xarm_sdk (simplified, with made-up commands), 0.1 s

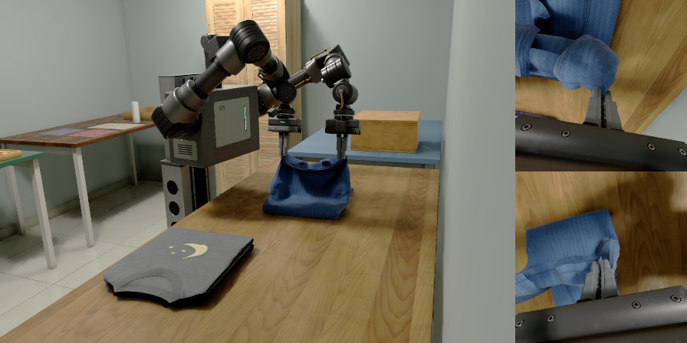R 361 -11 191, 5 -24 -97, -98 -21 0, 3. L 564 30 191, 5 -23 -97, 98 20 0, 3. Base. Camera 1150 -1288 527, -56 79 -26, 82 57 -4
right.set_servo_cartesian([361.3, -11.5, 190.8, -180.0, -13.9, -78.0])
right.set_gripper_position(26)
left.set_servo_cartesian([564.4, 30.3, 191.2, -179.9, 13.8, 101.7])
left.set_gripper_position(26)
base.move(0.0, 0.0, 0.0)

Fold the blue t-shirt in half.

right.set_servo_cartesian([356.2, 9.3, 163.6, -179.7, -13.5, -78.0])
right.set_gripper_position(0)
left.set_servo_cartesian([559.2, 51.1, 164.1, -180.2, 13.3, 101.7])
left.set_gripper_position(0)
